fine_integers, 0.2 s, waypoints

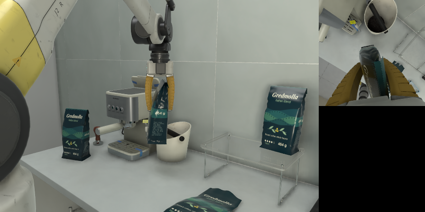R 677 -237 249, 0 1 -100, 3 -100 -1, 48. Camera -223 -204 438, 98 -4 -19, -4 -100 0
67737,-23742,24871,-31332,-441,-46,4776

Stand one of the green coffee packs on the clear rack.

65518,-28281,27168,-31274,-2511,96,4364
